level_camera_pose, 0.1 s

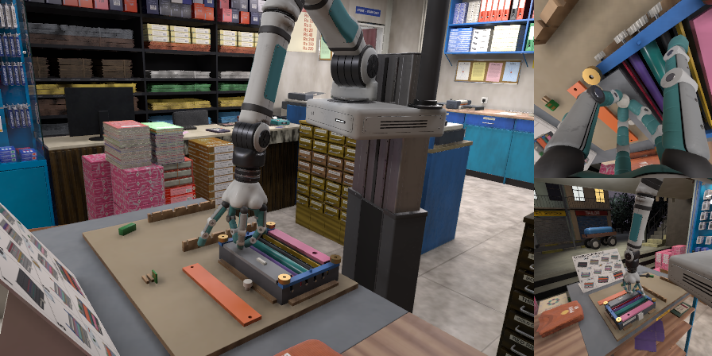R -54 402 861, -9 99 -6, 62 0 -78, 14, tips 0 -15 146, 95 -31 143, 9 13 146, -9 12 146, -90 -29 145. Base. Camera 485, 1 27 96, 100 -2 0
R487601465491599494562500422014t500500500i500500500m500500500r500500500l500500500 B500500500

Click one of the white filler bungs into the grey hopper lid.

R487601465492599494562500422000t500510494i505498496m494493496r506492495
